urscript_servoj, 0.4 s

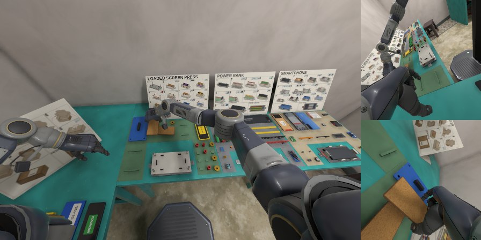R joints -6 71 -90 34 103 -35 -68, 638 126 58, 38 1 -93, 4 100 2, 43, tips 15 8 124, 15 87 125, 6 45 63, -10 43 56, -22 42 51. L joints 90 80 -92 96 116 -80 -78, 364 341 169, 0 -1 -100, -17 99 -1, 51, tips 15 -2 124, 15 -92 126, 6 -44 74, -10 -40 66, -21 -39 59. Torso joints 610. Base. Camera 111 -4 666, 65 -6 -76, -8 -100 0
servoj([-0.1069, 1.2395, -1.5715, 0.5971, 1.8059, -0.6104, -1.1943]) # right
rq_move(141) # right
set_thumb([0.015, 0.008, 0.124]) # right
set_index([0.015, 0.087, 0.125]) # right
set_middle([0.006, 0.045, 0.063]) # right
set_ring([-0.010, 0.043, 0.056]) # right
set_little([-0.022, 0.042, 0.051]) # right
servoj([1.5764, 1.3900, -1.5981, 1.6748, 2.0215, -1.3946, -1.3599]) # left
rq_move(120) # left
set_thumb([0.015, -0.002, 0.124]) # left
set_index([0.015, -0.092, 0.126]) # left
set_middle([0.006, -0.044, 0.074]) # left
set_ring([-0.010, -0.040, 0.066]) # left
set_little([-0.021, -0.039, 0.059]) # left
set_torso([0.610])
set_base([0.000, 0.000, 0.0000])

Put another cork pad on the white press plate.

servoj([-0.1063, 1.2432, -1.5701, 0.5975, 1.8049, -0.6148, -1.1921]) # right
rq_move(181) # right
set_thumb([0.016, 0.029, 0.122]) # right
set_index([0.016, 0.065, 0.123]) # right
set_ring([-0.010, 0.044, 0.055]) # right
set_little([-0.021, 0.041, 0.051]) # right
set_thumb([0.015, -0.001, 0.124]) # left
set_ring([-0.010, -0.040, 0.065]) # left
set_little([-0.022, -0.040, 0.059]) # left
